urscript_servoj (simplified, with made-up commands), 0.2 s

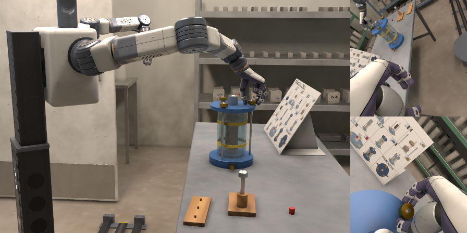R joints 110 46 -119 88 72 -54 60, 671 -292 248, -1 0 -100, 99 -17 -1, 31, tips 20 24 124, 24 68 125, 6 71 126, -10 43 56, -22 42 51. L joints 110 53 -114 45 140 -102 -101, 565 456 332, 0 0 -100, 11 99 0, 39, tips 15 -20 125, 23 -73 125, 7 -74 125, -10 -40 66, -21 -39 59. Torso joints 735. Base. Camera -369 -1624 577, 46 86 -23, 88 -47 0
right: servoj([1.9277, 0.8095, -2.0815, 1.5416, 1.2643, -0.9476, 1.0544])
right: rq_move(173)
right: set_thumb([0.020, 0.024, 0.124])
right: set_index([0.024, 0.068, 0.125])
right: set_middle([0.006, 0.071, 0.126])
right: set_ring([-0.010, 0.043, 0.056])
right: set_little([-0.022, 0.042, 0.051])
left: servoj([1.9262, 0.9186, -1.9951, 0.7832, 2.4488, -1.7826, -1.7629])
left: rq_move(152)
left: set_thumb([0.015, -0.020, 0.125])
left: set_index([0.023, -0.073, 0.125])
left: set_middle([0.007, -0.074, 0.125])
left: set_ring([-0.010, -0.040, 0.066])
left: set_little([-0.021, -0.039, 0.059])
set_torso([0.735])
set_base([0.000, 0.000, 0.0000])

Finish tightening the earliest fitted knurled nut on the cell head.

right: servoj([1.9054, 0.8601, -2.0464, 1.5259, 1.3726, -0.8371, 0.7396])
right: rq_move(193)
right: set_thumb([0.015, 0.027, 0.125])
right: set_index([0.024, 0.065, 0.126])
right: set_middle([0.007, 0.065, 0.126])
right: set_ring([-0.010, 0.040, 0.066])
right: set_little([-0.021, 0.039, 0.060])
left: servoj([1.9274, 0.9191, -1.9952, 0.7847, 2.4483, -1.7828, -1.7618])
left: set_index([0.023, -0.074, 0.125])
left: set_little([-0.021, -0.039, 0.058])
set_base([0.000, 0.000, 0.0002])
